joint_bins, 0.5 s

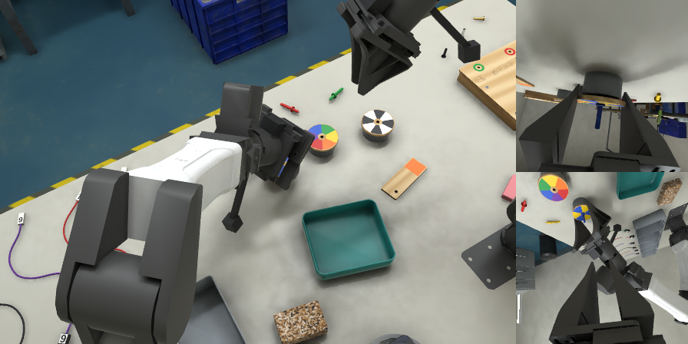R joints 17 -5 90 74 53 -48, 316 -141 227, 11 66 -74, -96 26 9, 21. L joints 42 19 114 5 70 -21, 373 -36 25, 24 -67 -70, 94 34 0, 59. Camera -22 172 710, 50 -21 -84, -48 -87 -7

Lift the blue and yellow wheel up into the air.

144 137 121 113 111 135 72 114 83 153 117 88 130 185
